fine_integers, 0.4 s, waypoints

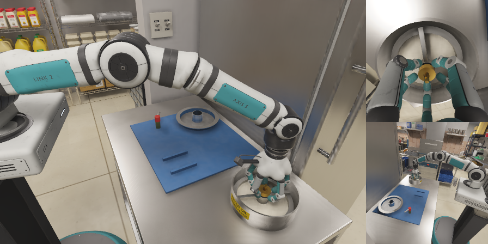R 770 -144 884, 0 0 -100, 92 40 0, 44, tips 0 -30 147, 29 -9 147, 18 24 147, -18 24 147, -29 -9 147. Base. Camera 422 -547 1435, 17 82 -54, 98 -21 0
76968,-14368,88380,17238,26259,-1,4448,0,-3031,14672,2868,-941,14678,1805,2439,14655,-1753,2443,14684,-2906,-941,14658,0,0,0

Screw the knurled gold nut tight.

76978,-14325,88368,5099,31016,-6,4320,0,-3027,14676,2830,-921,14656,1731,2420,14665,-1764,2442,14691,-2896,-930,14662,-23,46,1
